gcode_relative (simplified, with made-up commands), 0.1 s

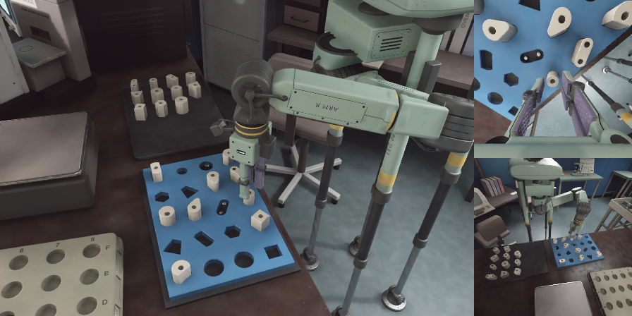R 539 216 69, 1 -1 -100, -71 -71 0, 31. Base. Camera 753 801 659, -23 -73 -64, -95 31 0

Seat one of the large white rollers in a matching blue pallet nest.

G91 G1 X0.9 Y-11.1 Z5.0 A0.1 B0.4 C0.0 S46.3
